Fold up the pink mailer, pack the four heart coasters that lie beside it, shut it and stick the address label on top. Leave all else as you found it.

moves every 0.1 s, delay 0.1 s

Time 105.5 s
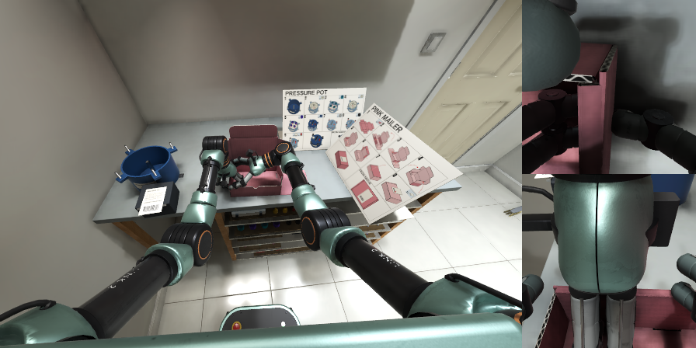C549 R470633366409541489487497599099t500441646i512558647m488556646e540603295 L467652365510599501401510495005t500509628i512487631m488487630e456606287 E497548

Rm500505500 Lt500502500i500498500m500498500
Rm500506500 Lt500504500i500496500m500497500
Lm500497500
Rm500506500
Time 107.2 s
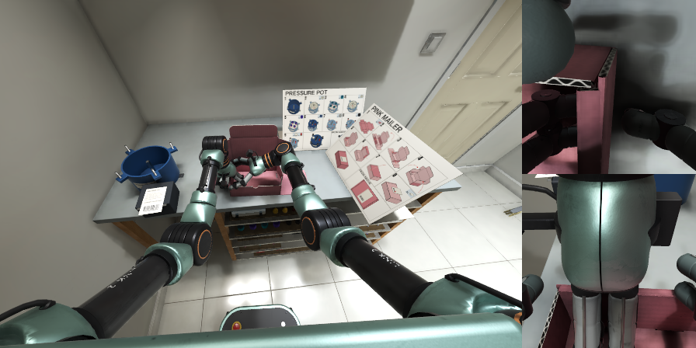C549 R470633366409541489487497599101t500441646i512558647m488559647e540603295 L467652366511599501401511495017t500517629i512483631m488484631e456606287 E497548

R502506498 L502500501t500495500i500505500m500505500
R502501498 L503499500500501500500
R502494499 L502499500i500505500m500505500
R502489498m500503500 Lt500497500i500505500m500505500
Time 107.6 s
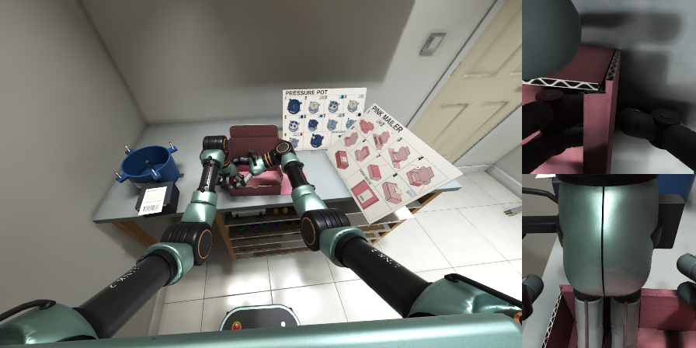C549 R471633365410541489487499599102t500441646i512558647m488561646e540603295 L468652365511599501401511496010t500514629i512486631m488487631e456606287 E497548

R501489498 Lt500502500i500502500m500500499
Rm500497500 Lt500497498i500503498m500503498
Rm500495501 Lt500492495i500506496m500507496
Lt500488492i500509494m500510495
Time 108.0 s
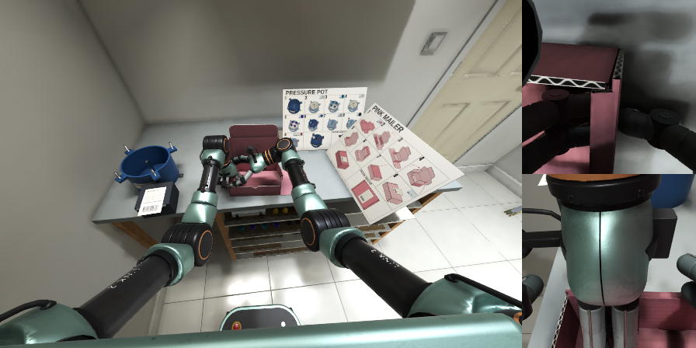C549 R471630365410542488487502599103t500441646i512558647m488562646e540603294 L468652365511599501401511496007t500513629i512489631m488489630e457606286 E497548

Rm500497500 Lt500490493
Lt500489493i500509495m500509495
hold
hold
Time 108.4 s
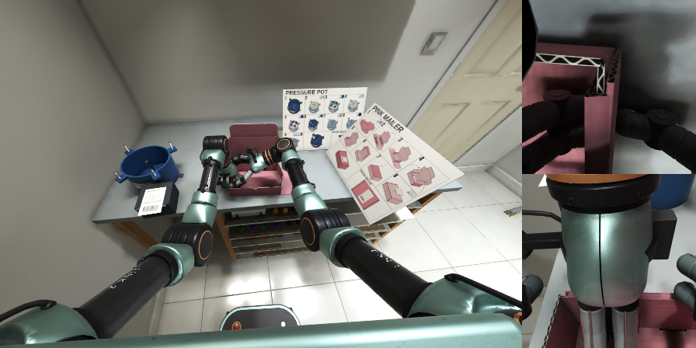C549 R471630365410542487487503599101t500440646i512558647m488558647e540603294 L468652365510599501401510496005t500512628i512490630m488490630e457606285 E497548

hold
hold
R500499498 L501498498
R501499497 L501498497
hold
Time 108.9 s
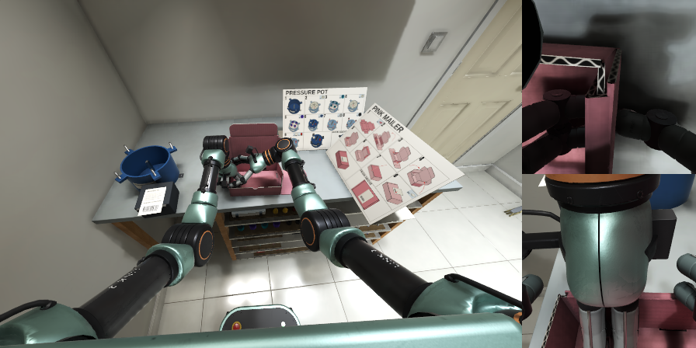C549 R471630364410542487487503599101t500440646i512558647m488558647e540603293 L468652364510599501401510496005t500512628i512490630m488490630e457606285 E497548

hold
R500499499
hold
R500500499 Lt500490494i500508496m500508496
R500503500 Lt500491495i500507497m500508497
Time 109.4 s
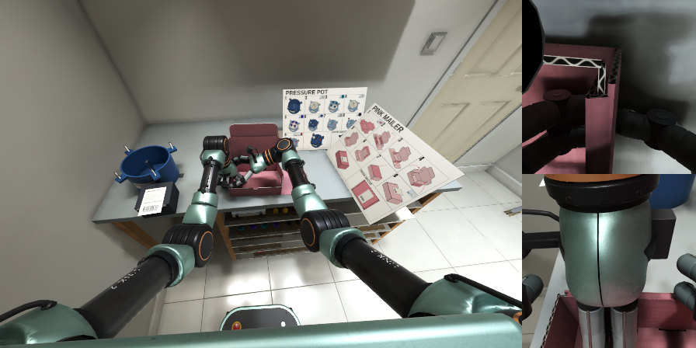C549 R471630364410542487487503599101t500440646i512558647m488558647e540603293 L468652364510599501401510496005t500512628i512490630m488490630e457607285 E497548

R500506501 Lt500492495m500507497
R500508501 Lt500493496
R500509500 Li500506497
R500510498499501499500 Lm500506497
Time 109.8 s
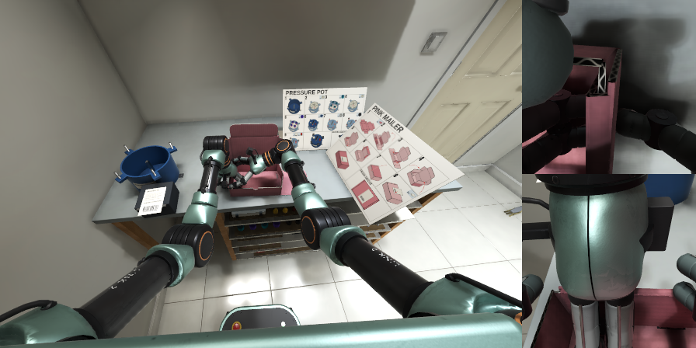C549 R471632366410542488487501599100t500440646i512558647m488556646e540602295 L468652365510599501401510496005t500512629i512490630m488490630e457607285 E497548

R501513498m500503500
R501515498
R501516498
R501516498m500506501
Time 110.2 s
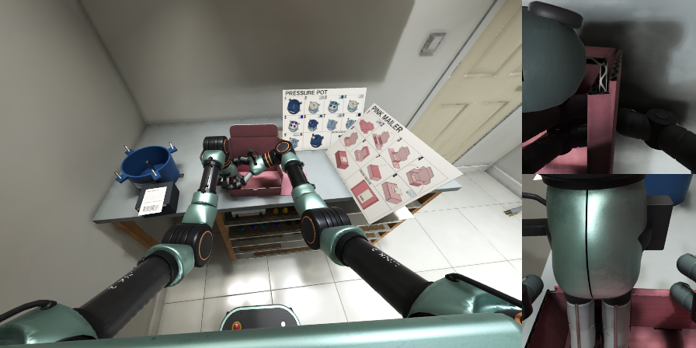C549 R471633367409541489488498599099t500440646i512558647m488555646e540602295 L468652365510599501401510496005t500512629i512490630m488490630e456606286 E497548

hold
Rm500508500 Li500505497
Rm500509500 Lt500496497i500503498m500503498
Rm500510499 Lt500499500i500501500m500501500
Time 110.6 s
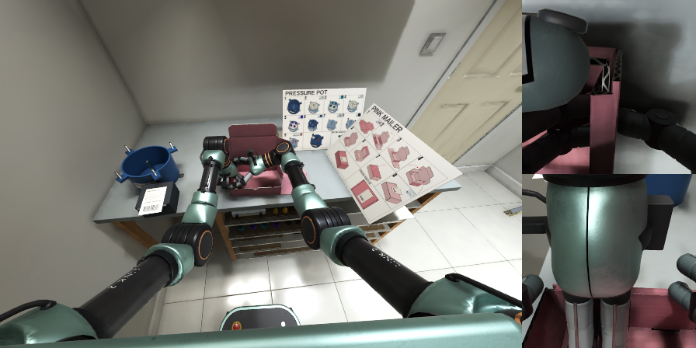C549 R470633367409541490488497599099t500440646i512558647m488554647e540602296 L468652365510599501401510496005t500512629i512490630m488490630e456606287 E497548

Rm500511499 Lt500501500i500499500m500499500
R502515497493500497500m500512499 Lt500503500i500497500m500497500
Lt500503499i500496499m500496499
R501515498m500511499 Lt500504499i500495499m500495499
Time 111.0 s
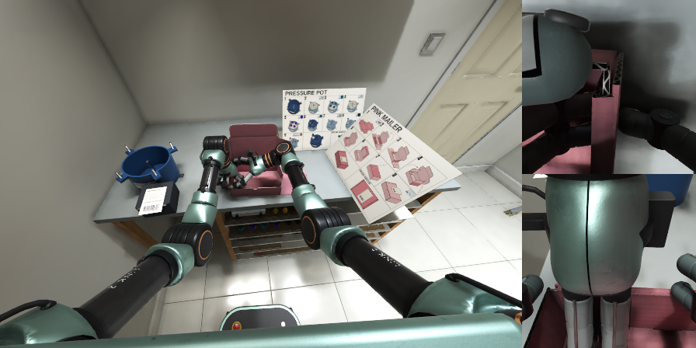C549 R471633367409541490487497599100t500441646i512558647m488558647e540602296 L468651365511599501401511496010t500515630i512488631m488488631e456606287 E497548

Rm500509498 Lt500503500i500496500m500496500
hold
Rm500505499
Rm500504499
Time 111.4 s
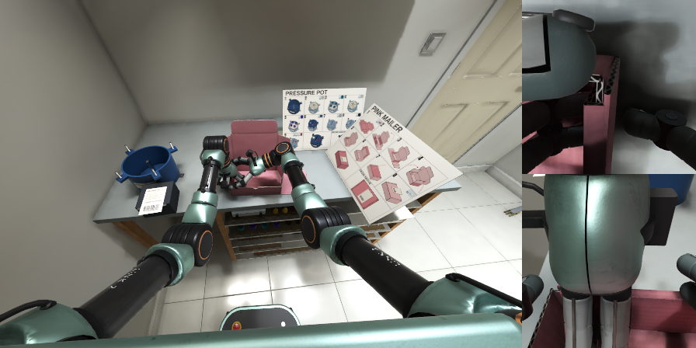C549 R470634367409541489487497599103t500441646i512558647m488563646e540602296 L468652365511599501401511496017t500518629i512484630m488484630e457606287 E497548

Rm500502500
Rm500501500
Rm500500501
Rm500499501
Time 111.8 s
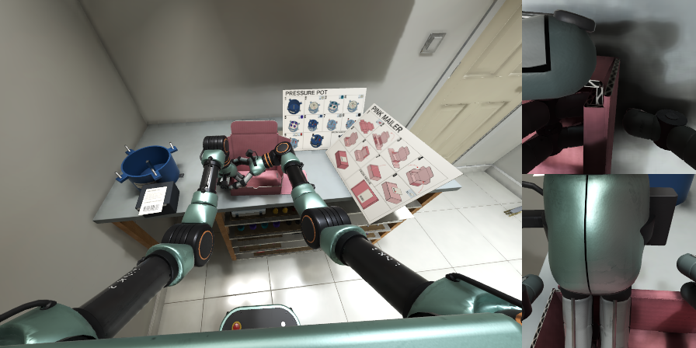C549 R470634367409541489487497599103t500440646i512558647m488563646e540602296 L468652365511599501401511496017t500518629i512483630m488483630e457606287 E497548

Rm500498501
hold
Rm500497501
L500501501
Rm500496501 L500501502
Rm500495501
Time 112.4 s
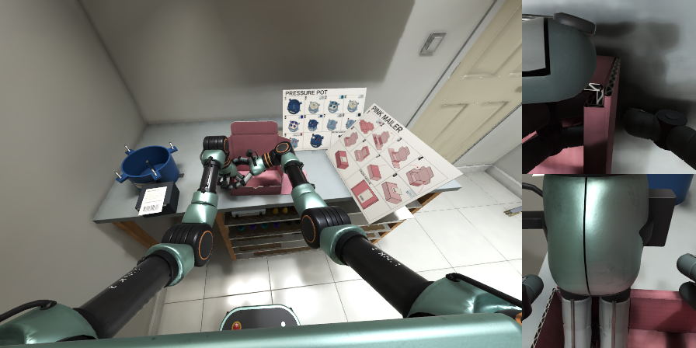C549 R470634367409541489487497599103t500440646i512558647m488562646e540602296 L468652365511599501401511496017t500518629i512483630m488483630e457606287 E497548

hold
Rm500495501
R503511496m500494501 Lt500502500i500498500m500498500
R507500494 L499500501t500504500i500496500m500496500
R513487491t500501500i500498500m500493501 L499499501i500496500m500496500
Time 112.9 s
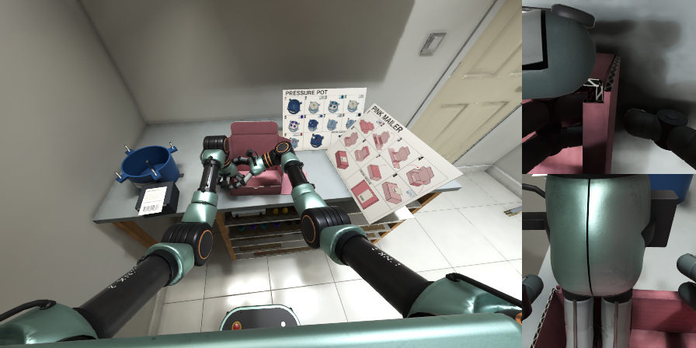C549 R471634367410541489487498599102t500440646i512558647m488561646e540602296 L468652365511599501401511496019t500519629i512482630m488482631e457606287 E497548

R528479491t500510500i500490500m500486501 L499498501500501500500
R541477492t500511499i500489499m500487500 L500496500
R550483494502498499500i500489500m500488498 L499485499500501495500t500506500i500494500m500494500
R552490497507496497500t500505500i500488493m500488492 L497471499500500488500
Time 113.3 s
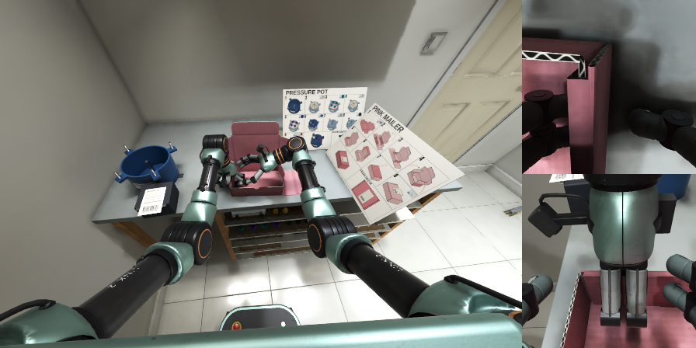C549 R483626363410543488488502599081t500450646i512549646m488548647e545607291 L468651365511599500401511497026t500522629i512479631m488479631e456606286 E497548

R550495501513493495500t500504500i500489490m500494495 L495459499500498481500m500496500
R543498503519489492500t500506496i500494493m500496493 L497455498499496478500
R539499505524487491500t500508492i500498495m500498495 L502462495495490480500
R535501503524487490500t500507494i500499498m500498498 L510476493490483485500
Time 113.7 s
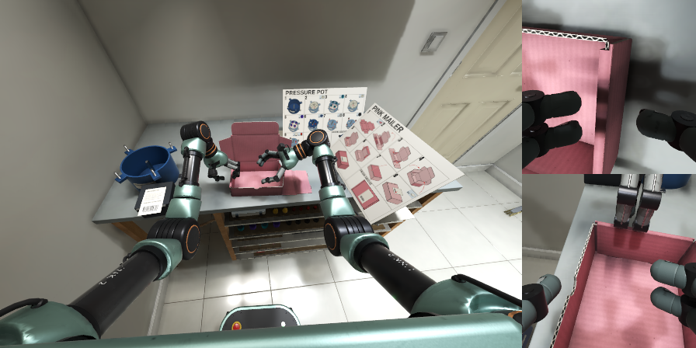C549 R505625364417555489473479594062t500458642i512537637m488537638e558608292 L468633365539592500408539490036t500527629i512474631m488474631e446605289 E497548

R534502501524486491500t500504503i500496498m500496498 L515488491486478489500
R533502498524486491500t500500501i500501500m500500499 L517494491485477491500
R531504495524485492500t500502497i500500501m500499500 L516498491484477492500
R528504491523484493500t500506496i500497500m500497499 L515498491485477493500
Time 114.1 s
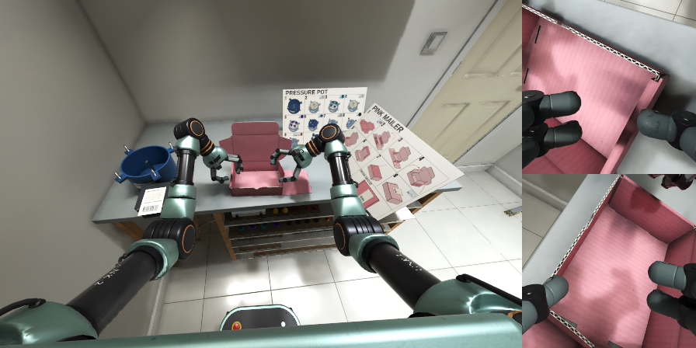C549 R518626365426566494454456578057t500461641i512535636m488535636e562608292 L474630362551586497421545458037t500528629i512474631m488474631e445605288 E497548

R526504489523483493500t500501495i500501500m500501500 L513499491484477493500
R525505487522483493500 L513500491484477494500
R524506486522483493500 L512501492484477494500
R524506485522483494500 L511502492484478494500
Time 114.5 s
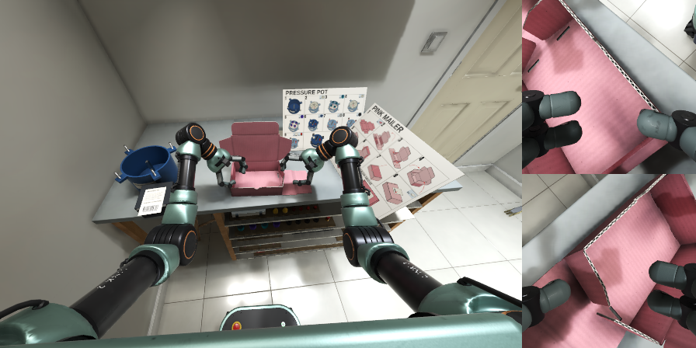C549 R529629360433575500434441547055t500463636i512536636m488535636e568613287 L480630359559580496445538426037t500528629i512474631m488474631e446608286 E497548

R523506485522483494500 L510502493484478495500
R524506484523482493500 L509503493483477495500
R524509484522482493500 L509504493483477495500
R524514485521483494500 L509507492483478495500t500496500i500503500m500503500
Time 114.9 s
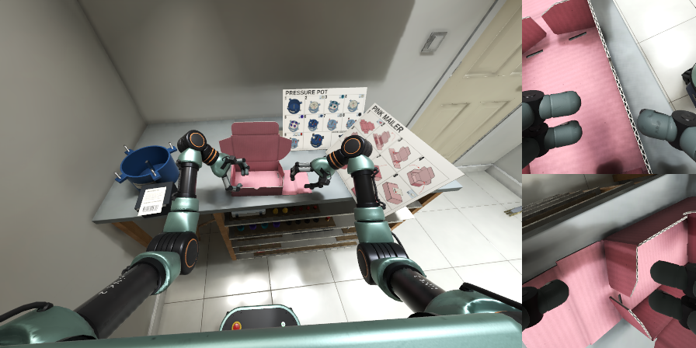C549 R539632355440579509421439509056t500463635i512536636m488536636e576617278 L484631356566575498474521406037t500528629i512474631m488474631e447612282 E497548

R517523489515488496500 L509514493485480496500t500494500i500505500m500505500
R509531493509493498500 L508523494487483496500t500498500i500502500m500502500
R503525497503497499500 L505530496492489497500t500498499i500501499m500501499
R500510499 L503532498497496499500t500501500i500502500m500502500
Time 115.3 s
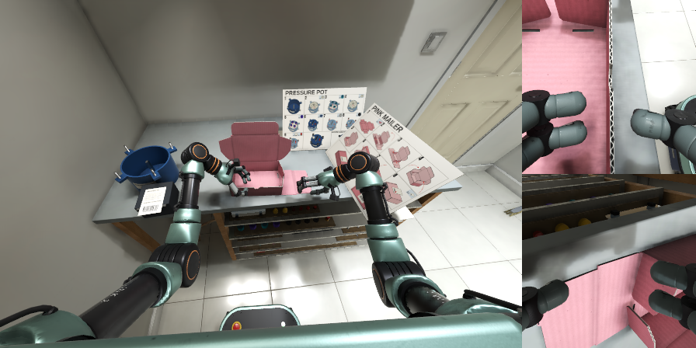C549 R545642351442580515419443485056t500463635i512536636m488536636e583621268 L488638354571571502501501400029t500524629i512477631m488477631e447616277 E497548

L501523499t500497500i500505500m500505500
R499499499
Lt500496500i500505500m500505500
L499499499t500497500i500505500m500505500
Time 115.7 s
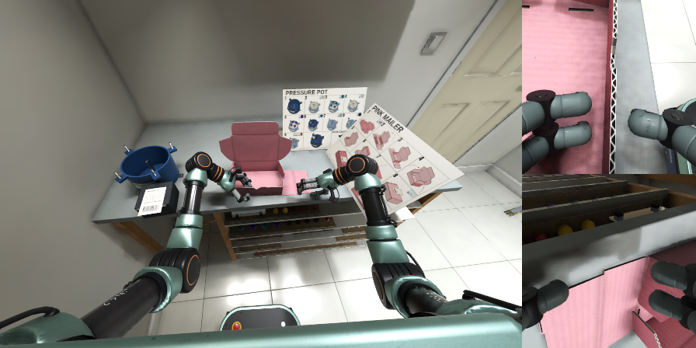C549 R545644351442580515419444485056t500463635i512536636m488536636e583622267 L488646354571571502503500400022t500521629i512482630m488482630e448618274 E497548

L499499499t500497500i500505500m500505500
Lt500497500i500505500m500505500
Lt500496500i500505500m500505500
Lt500496500i500505500m500505500
